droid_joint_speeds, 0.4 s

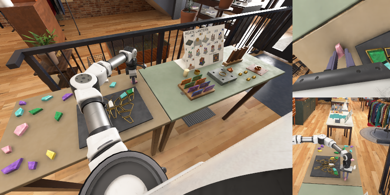R joints -14 94 100 65 82 83 54, 855 -195 21, 0 0 -100, -97 23 0, 23. Torso joints 628. Base. Camera 241 -31 575, 59 -26 -76, -40 -92 0

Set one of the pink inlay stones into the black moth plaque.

[-0.04, 0.08, -0.05, 0.06, -0.04, 0.07, 0.04, 0.89, 0.000, 0.000, 0.000, 0.000]
